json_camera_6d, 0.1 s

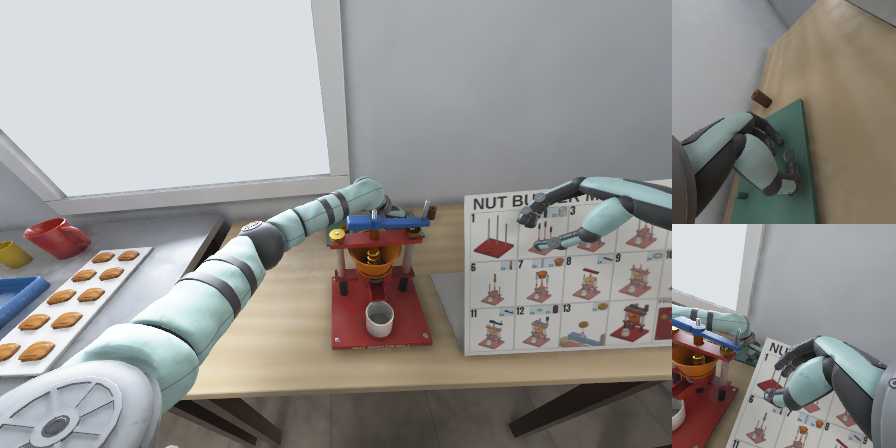R 264 9 293, -38 55 74, 13 -76 64, 26, tips 13 20 105, 20 59 105, 6 59 105. L 184 27 700, 9 77 63, -86 38 -35, 15, tips 14 -20 90, 14 -58 91, 5 -36 63. Base. Head 28 29. Camera 1324, -9 -77 -63
{"right": {"position": [0.264, 0.009, 0.293], "rotation": [-0.917, -0.338, -0.213, 0.133, -0.761, 0.635], "gripper": 0.026, "thumb": [0.013, 0.020, 0.105], "index": [0.020, 0.059, 0.105], "middle": [0.006, 0.059, 0.105]}, "left": {"position": [0.184, 0.027, 0.700], "rotation": [0.506, 0.506, -0.698, -0.858, 0.379, -0.347], "gripper": 0.015, "thumb": [0.014, -0.020, 0.090], "index": [0.014, -0.058, 0.091], "middle": [0.005, -0.036, 0.063]}, "base": [0.000, 0.000, 0.000], "head": [0.489, 0.511]}

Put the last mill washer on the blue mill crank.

{"right": {"position": [0.264, 0.009, 0.294], "rotation": [-0.917, -0.338, -0.213, 0.133, -0.760, 0.636], "gripper": 0.026, "thumb": [0.013, 0.020, 0.105], "index": [0.020, 0.059, 0.105], "middle": [0.006, 0.058, 0.105]}, "left": {"position": [0.183, 0.029, 0.701], "rotation": [0.507, 0.505, -0.698, -0.858, 0.378, -0.349], "gripper": 0.010, "thumb": [0.014, -0.024, 0.090], "index": [0.014, -0.055, 0.092], "middle": [0.005, -0.036, 0.063]}, "base": [0.000, 0.000, 0.000], "head": [0.488, 0.512]}
